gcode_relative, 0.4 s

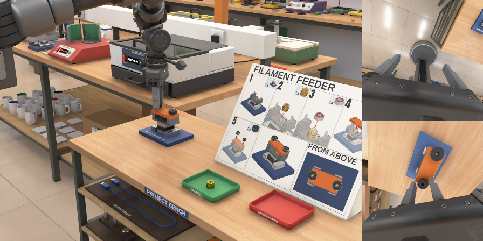R 573 -230 106, 0 0 -100, -86 -51 0, 34. L 373 104 333, 0 0 -100, 0 -100 0, 110. Base. Camera -421 -1260 596, 68 64 -36, 68 -73 -1

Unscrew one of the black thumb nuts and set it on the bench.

T1 G91 G1 X0.2 Y0.6 Z-0.3 A0.0 B0.0 C-36.4 S33.2
